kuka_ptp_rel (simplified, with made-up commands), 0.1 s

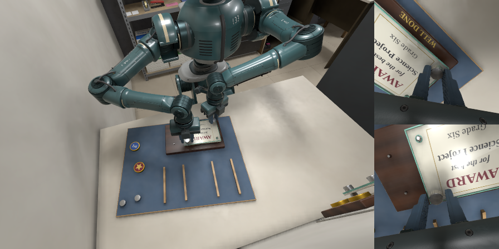R joints 73 60 -80 119 -100 89 -108, 389 -240 69, 0 0 -100, 22 98 0, 30. L joints 99 -4 -108 98 -83 71 -60, 326 -96 70, 1 0 -100, -33 94 0, 21. Torso joints 358. Base. Camera 757 -296 685, -58 10 -81, 28 96 -8

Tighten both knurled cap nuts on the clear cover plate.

R: PTP_REL {A1 0.18, A2 -0.02, A3 -0.22, A4 -0.05, A5 0.08, A6 -0.11, A7 -12.02}
L: PTP_REL {A1 -0.44, A2 0.20, A3 0.46, A4 0.04, A5 -0.43, A6 0.46, A7 -11.95}
L: GRIP(0.0)
